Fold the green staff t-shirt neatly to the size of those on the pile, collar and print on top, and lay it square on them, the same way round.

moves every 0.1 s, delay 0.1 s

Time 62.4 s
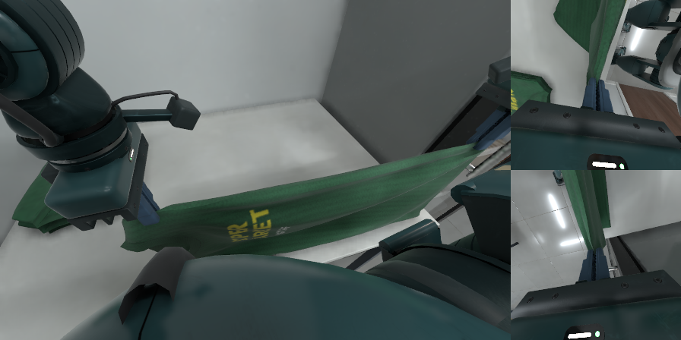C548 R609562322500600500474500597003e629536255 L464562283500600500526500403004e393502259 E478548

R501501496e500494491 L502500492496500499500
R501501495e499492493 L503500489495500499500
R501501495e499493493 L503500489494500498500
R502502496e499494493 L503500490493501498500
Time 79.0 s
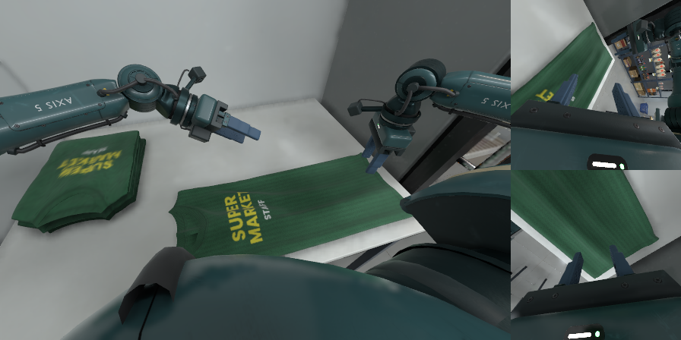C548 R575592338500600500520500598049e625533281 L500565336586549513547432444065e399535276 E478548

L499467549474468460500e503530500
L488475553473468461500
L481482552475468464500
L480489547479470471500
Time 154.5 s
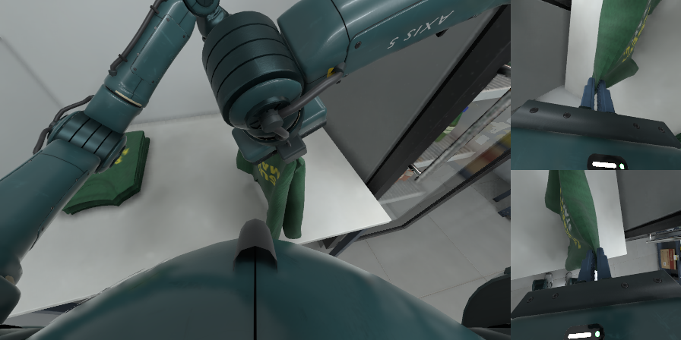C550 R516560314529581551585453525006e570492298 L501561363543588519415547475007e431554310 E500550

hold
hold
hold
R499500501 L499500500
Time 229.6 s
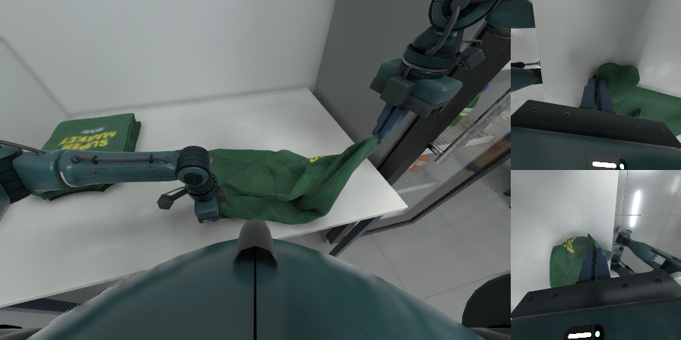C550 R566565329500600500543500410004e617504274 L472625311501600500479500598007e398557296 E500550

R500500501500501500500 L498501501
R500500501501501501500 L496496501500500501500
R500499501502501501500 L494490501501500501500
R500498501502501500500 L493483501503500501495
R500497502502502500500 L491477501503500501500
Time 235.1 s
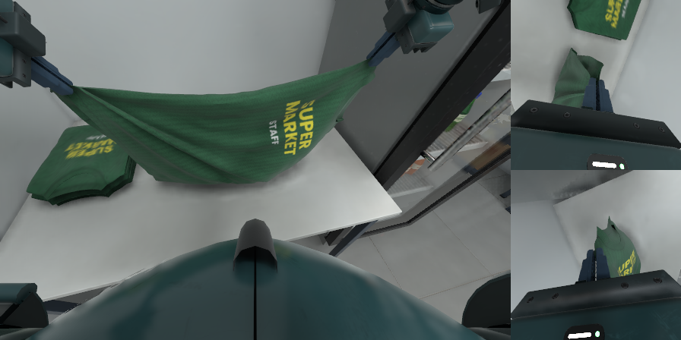C550 R565542364489587549519550415004e614501276 L417541332490587549481450585003e370527262 E500550

R500480500e500480500 L500480500e500480500
R500480500e500480500 L500480500e500480500
R500480500e500480500 L500480500e500480500
R500481500e500480500 L500481500e500480500
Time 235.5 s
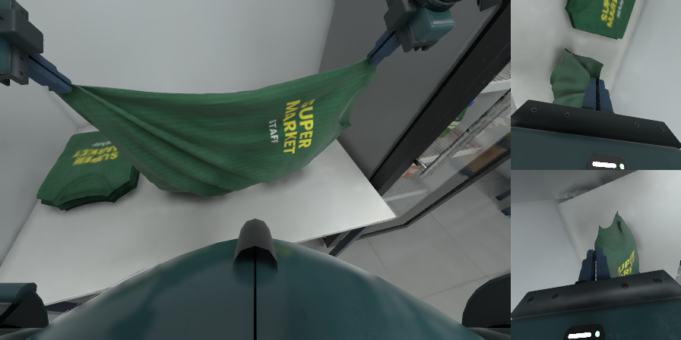C550 R565541364489587549518550415004e613501276 L417541332490587549481450585003e371527262 E500550

R500481500e500480500 L500481500e500480500
R500484500e501481500 L500484500e499481498
R500491500e501487500 L499491500e499487498
hold
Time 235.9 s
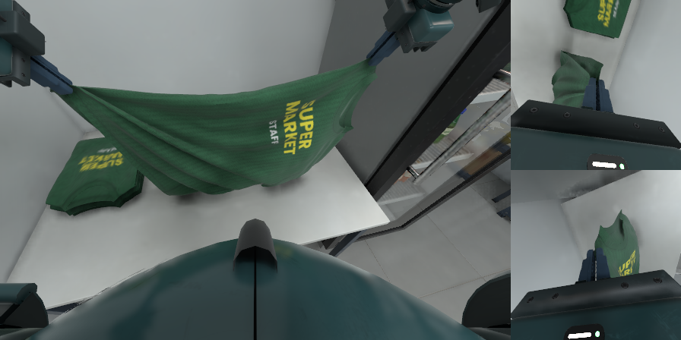C550 R564542364489586549518550416004e614501276 L417542332490587549481450585003e370528262 E500550

hold
L500500500
hold
hold
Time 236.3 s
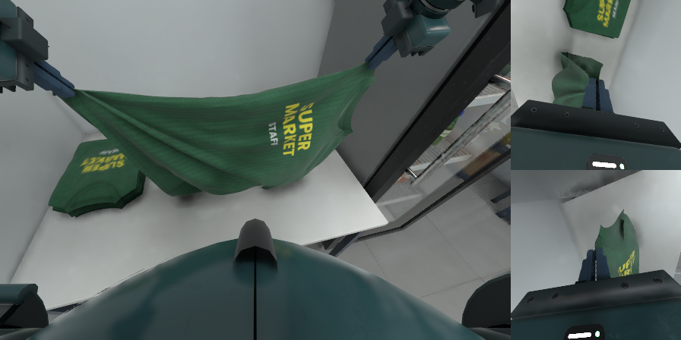C550 R565543364489587549518550415004e614501276 L416543332490587549481450585003e370528261 E500550

R501499499 L501499500
R503500497 L502499500 B501500502
R506500495500501500500 L504499500500501500500 B502500505
R509500492500502500500 L507500501500502500500 B504501509
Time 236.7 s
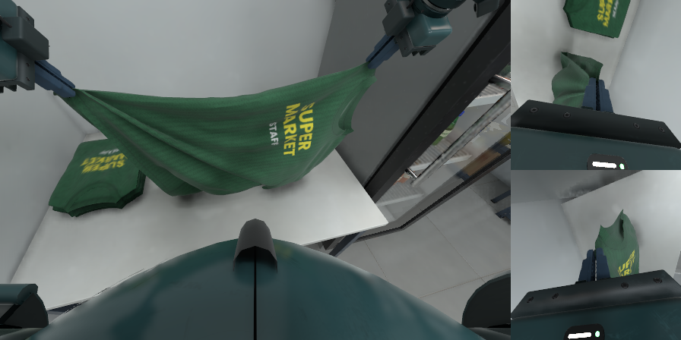C550 R565543364489586549518550416004e614501275 L417543332490587549481450585003e370528261 E500550

R512500490500502500500 L509500502500503500500 B505501512
R514500487500503500500 L511500502500503500500 B506501514
R516500485500504500500 L514500502500503500500 B507500517
R518499483500504500500 L516500502500504500500 B508501519
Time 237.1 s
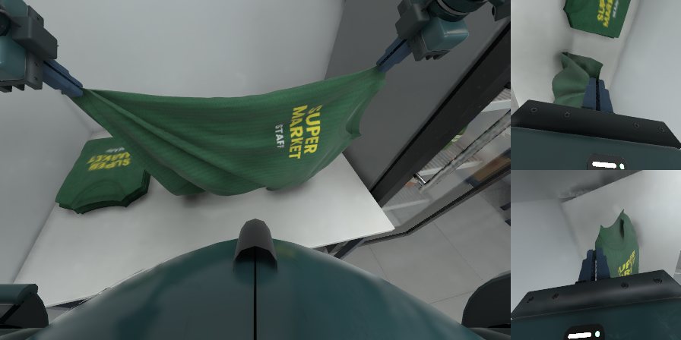C550 R570543359491586549515550415004e618503271 L421543332492587549485450585003e371527264 E500550

R520500481499504500500 L517500503500504500500 B509501520
R520500480499504499500 L516500502500504500500 B509501521
R520500478500504499500 L517499502500504500500 B509501522
R521500477500505500500 L518499501500505500500 B509501523
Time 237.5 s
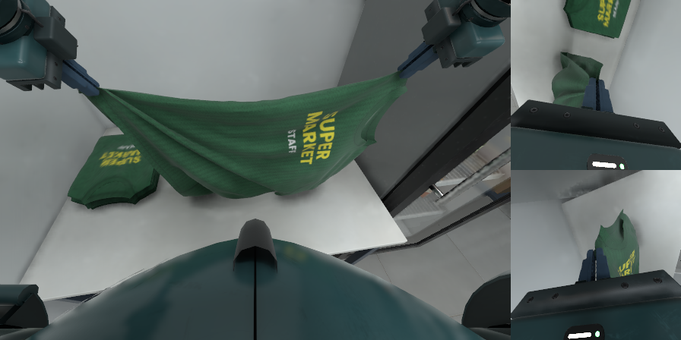C550 R578543351494587550511550414004e624507263 L428543333494587549490451586003e374526268 E500550

R520500478500505500500 L518499501501505500500 B510501522
R518500478500504500500 L517500501501504500500 B509501522
R517500480500504500500 L516500501500504500500 B509501521
R516499481500504500500 L515499500500504500500 B508501519
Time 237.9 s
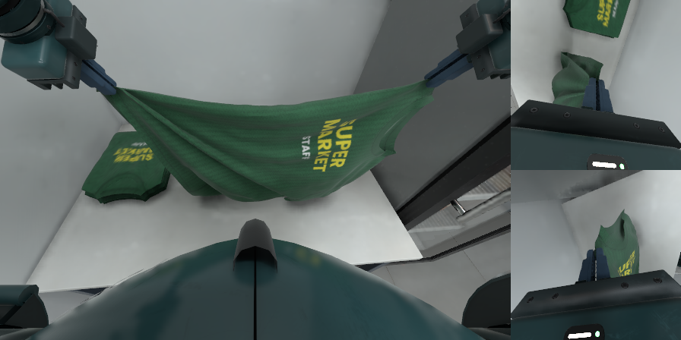C550 R587543342497586550505550414004e630514254 L435543334498587550495450587003e376525273 E500550

R514499483499503500500 L513499499500503500500 B507501516
R511500485499502500500 L511500499500502500500 B506500514
R509500488500502500500 L508500499500502500500e503495503 B505500511
R506500492500502500500 L506500500500502500500 B503500508
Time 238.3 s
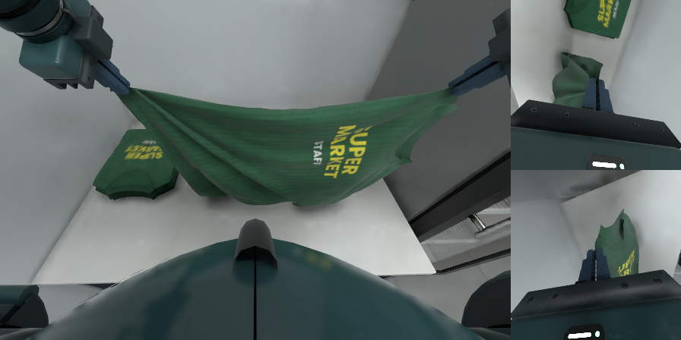C550 R593543334499587550501550413004e633521248 L441543334500587549499451587003e378524277 E500550

R503500495 L504499500 B502501505
R501499497
L500500500
hold
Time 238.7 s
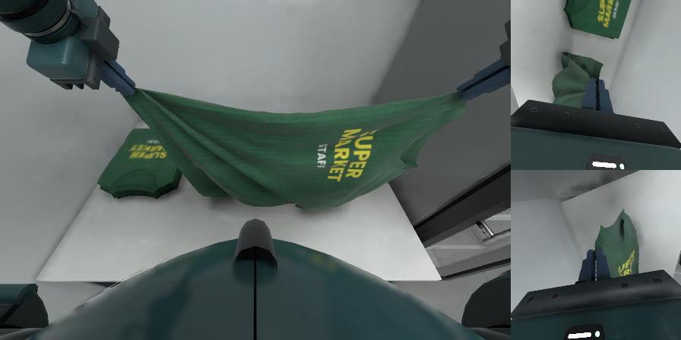C550 R594543332500587550499550413004e633523246 L443543334501587549501451587003e379523277 E500550

hold
hold
hold
L500500500
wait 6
R500496502501500500500 L500496502501500500500
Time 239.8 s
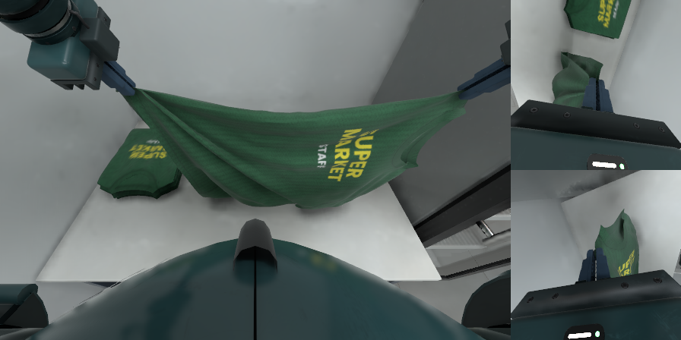C550 R594543332500587550499550413004e633523246 L443543334501587549501451587003e379524277 E500550

R501491505502500500500 L499491505502500500500
R501485509504500500500 L499485508504500500500
R501481513505500500500 L498481511505499500500
R501477516506500500500 L498478514506499500500
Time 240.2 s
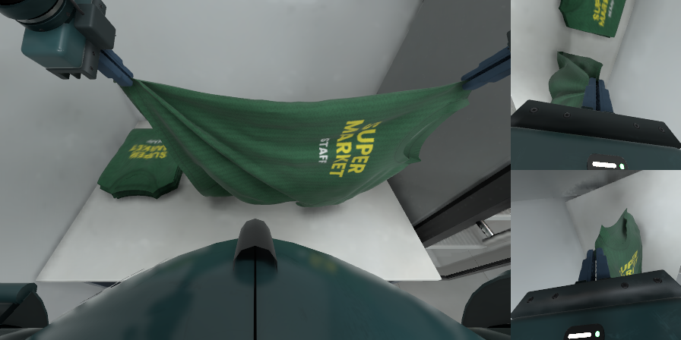C550 R595539335500585553499553415004e633522247 L443539336501585553501447585003e380523278 E500550

R501476518506500500500 L498476516507500500500
R501476519507500500500 L498475517508500500500
R501476519507500500500 L498476518508499501500
R502477519507499499500 L499478518507499501500
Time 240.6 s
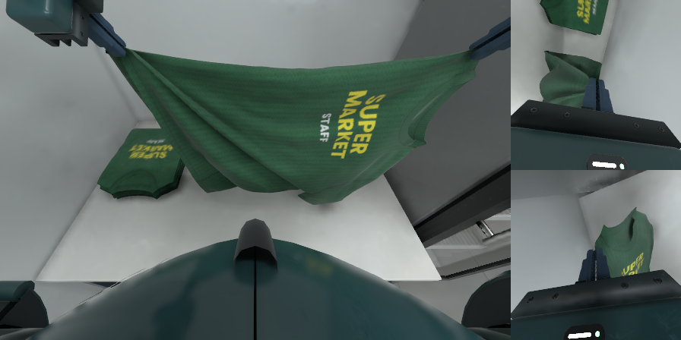C550 R595528343500579561499561421004e631517250 L442528343501579561500439579003e381520280 E500550

R502480520507499499500 L499480519507500500500
R501483521507500500500 L499482519508500500500
R501484521507500500500 L499484519507499500500
R501486521507500500500 L499487519507499500500
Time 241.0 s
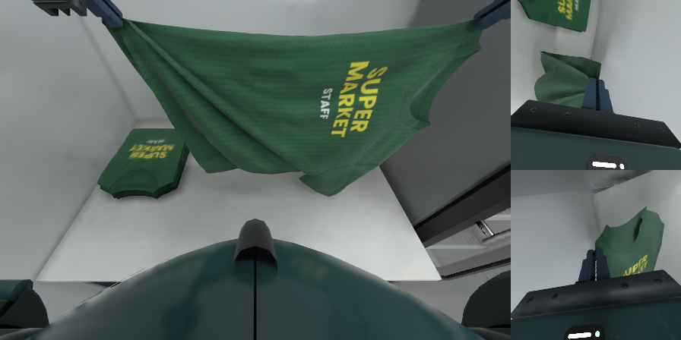C550 R596520351500573568500568427004e629512254 L442520352500573568500432573003e384518282 E500550

R501488521506500500500 L499488520506500500500e504496503
R501489521506500500500 L499489520506500500500
R501489521506500500500 L499489521506500500500
R502490521505500500500 L500490521505500500500
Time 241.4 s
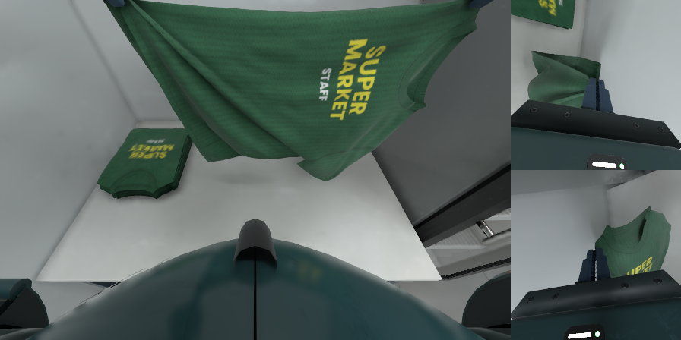C550 R596515361499567574500574433004e627509258 L441515360500567574500426567003e386516284 E500550

R502490522505500500500 L500490522505500500500
R501491523505500500500 L499491522505500500500
R501491523506500500500 L499491522506500500500
R501492523506500500500 L499492523506500500500
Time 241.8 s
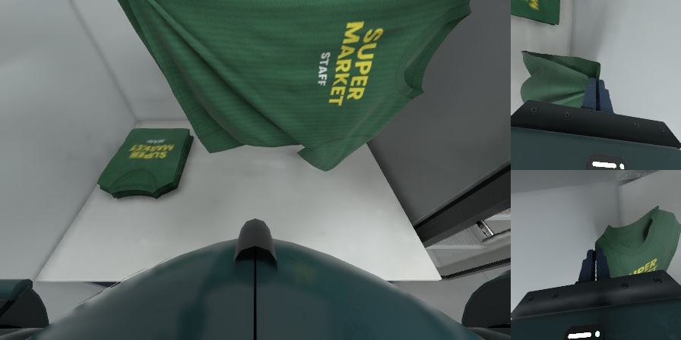C550 R596511370499562579500579438004e624507262 L441511370500562579500421562003e389516287 E500550

R501492524505501500500 L500492523506500500500
R501493524505501500500 L500492524505499500500
R501493524505500500500 L500493524505499500500
R502494524506500500500 L500494524506500500500
